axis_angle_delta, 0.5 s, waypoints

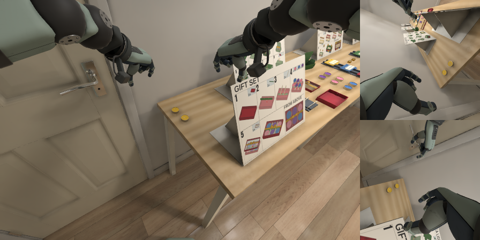R 518 -133 312, 28 -22 -93, 70 72 4, 37, tips 13 5 105, 13 73 106, 5 37 62, -8 34 56. L 551 121 277, 27 21 -94, -70 71 -4, 37, tips 13 -5 104, 13 -74 105, 5 -37 62, -8 -34 56. Base. Head 0 46. Camera 133 1 526, 69 0 -72, 0 -100 0

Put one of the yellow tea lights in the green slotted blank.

right position: 0.1 -0.1 -0.1; rotation: -0.35 0.93 0.03 0.1; gripper: 3.7; thumb: 0.0 0.0 0.0; index: 0.0 0.0 0.0; middle: 0.0 -0.1 0.0; ring: 0.1 0.0 0.0
left position: 11.5 -7.5 -14.6; rotation: -0.09 -0.93 -0.36 0.2; thumb: 0.0 0.0 0.0; index: 0.0 0.0 0.0; middle: 0.0 0.0 -0.1; ring: 0.0 0.0 0.0
base: 0.0 0.0 0.0
